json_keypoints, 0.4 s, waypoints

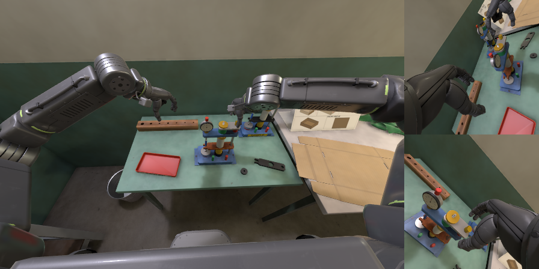R 505 -153 325, 0 0 -100, 100 7 0, 56, tips 12 5 105, 20 73 105, 5 73 106, -8 34 55, -18 33 50. L 508 105 363, 0 0 -100, -76 65 0, 56, tips 13 -5 105, 20 -73 105, 5 -73 105, -8 -33 55, -18 -33 50. Base. Head -3 50. Camera 131 -4 688, 64 -3 -77, -5 -100 0
{"right": {"points": [504.7, -153.3, 445.1, 467.5, -156.0, 324.9, 543.0, -150.6, 325.3], "thumb": [12.5, 5.1, 104.7], "index": [19.7, 73.5, 105.5], "middle": [5.0, 73.4, 105.6], "ring": [-8.3, 33.5, 55.4], "little": [-18.3, 33.2, 50.1]}, "left": {"points": [508.1, 105.3, 482.5, 479.5, 129.8, 362.5, 536.9, 80.7, 362.5], "thumb": [12.7, -5.2, 104.6], "index": [19.8, -73.2, 105.3], "middle": [5.5, -73.4, 105.2], "ring": [-7.9, -33.3, 55.0], "little": [-18.2, -32.6, 50.4]}, "base": [0.0, 0.0, 0.000], "head": [-0.052, 0.874]}

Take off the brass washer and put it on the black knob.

{"right": {"points": [534.0, -118.5, 409.7, 497.8, -117.4, 289.1, 574.0, -118.4, 290.3], "thumb": [12.6, 4.3, 104.7], "index": [20.0, 73.0, 105.4], "middle": [5.0, 72.4, 105.6], "little": [-18.1, 33.2, 49.7]}, "left": {"points": [507.5, 105.4, 482.8, 478.8, 129.8, 362.8, 536.2, 80.7, 362.8], "thumb": [12.8, -4.9, 104.6], "index": [19.8, -73.1, 105.3], "middle": [5.5, -73.0, 105.3], "little": [-17.5, -32.6, 50.3]}, "base": [-0.1, -0.1, 0.000], "head": [-0.051, 0.874]}
